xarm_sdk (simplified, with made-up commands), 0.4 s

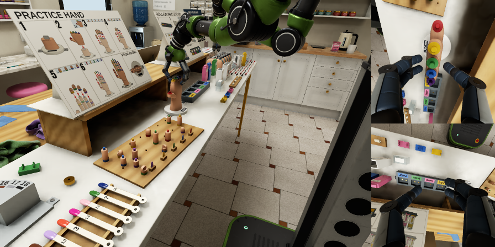R 482 -374 272, -1 0 -100, -31 95 0, 45, tips 0 -31 146, 12 31 147, -12 31 147. L 582 -138 146, -9 1 -100, 100 3 -9, 41, tips 0 29 145, 12 -29 146, -12 -28 145. Base. Camera 170 728 433, 34 -82 -46, -91 -40 4
right.set_servo_cartesian([481.8, -374.1, 272.4, 179.8, -0.4, -162.0])
right.set_gripper_position(304)
right.move_thumb(0.0, -31.4, 145.5)
right.move_index(11.5, 30.7, 146.8)
right.move_middle(-11.5, 30.7, 146.8)
left.set_servo_cartesian([581.7, -138.4, 146.2, -174.7, -0.6, 91.5])
left.set_gripper_position(276)
left.move_thumb(0.0, 29.2, 144.8)
left.move_index(11.5, -29.4, 146.1)
left.move_middle(-11.5, -28.3, 145.4)
base.move(0.0, 0.0, 0.0)

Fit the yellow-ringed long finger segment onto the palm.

right.set_servo_cartesian([482.3, -374.1, 272.1, 179.9, -0.4, -162.0])
right.set_gripper_position(302)
right.move_thumb(0.0, -31.3, 145.8)
right.move_index(11.5, 30.3, 147.2)
right.move_middle(-11.5, 30.3, 147.2)
left.set_servo_cartesian([562.7, -104.1, 210.3, -175.4, -0.9, 98.2])
left.set_gripper_position(305)
left.move_thumb(0.0, 32.1, 145.5)
left.move_index(11.5, -30.0, 146.9)
left.move_middle(-11.5, -29.8, 146.1)
base.move(-0.1, 0.1, 0.0)
